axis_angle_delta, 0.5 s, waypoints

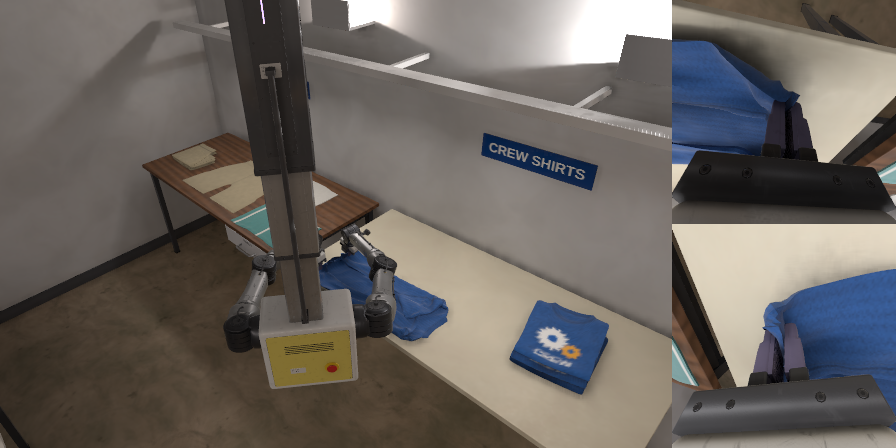R 780 -201 54, 41 3 -91, -70 -63 -34, 6. L 671 -35 58, 5 -6 -100, 78 62 0, 4. Base. Camera -1174 -83 1529, 83 -3 -55, -7 -100 -7

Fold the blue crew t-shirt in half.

right position: -1.9 -1.6 3.5; rotation: -0.02 1.00 -0.01 4.8; gripper: 0.5
left position: -2.1 -1.7 4.3; rotation: 0.81 0.59 0.03 1.5; gripper: 0.0
base: 0.0 0.0 0.0
